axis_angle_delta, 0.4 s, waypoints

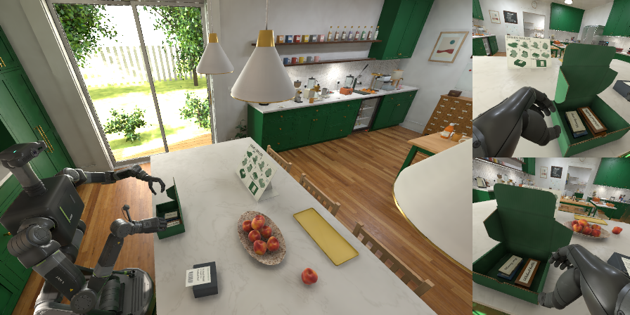R 456 -139 146, 13 49 -86, 99 -8 11, 62, tips 14 8 124, 22 85 126, 4 85 126, -13 86 122, -27 88 109. L 479 143 150, 11 -69 -72, -99 -3 -12, 27, tips 15 -26 124, 21 -68 125, 4 -68 125, -12 -68 121, -27 -70 109. Base. Camera 613 -997 1042, 30 80 -53, 93 -36 -1

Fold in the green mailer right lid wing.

right position: 10.5 -9.8 0.2; rotation: 1.00 -0.07 -0.05 28.6; thumb: 0.0 0.0 0.0; index: 0.0 0.0 0.0; middle: 0.0 0.0 0.0; ring: 0.0 0.0 0.0
left position: -2.8 -11.9 -3.1; rotation: 1.00 -0.04 0.06 29.7; gripper: 2.7; thumb: 0.0 0.0 0.0; index: 0.0 0.0 0.0; middle: 0.0 0.0 0.0; ring: 0.0 0.1 0.0; little: 0.0 0.0 0.0
base: 0.0 0.0 0.0
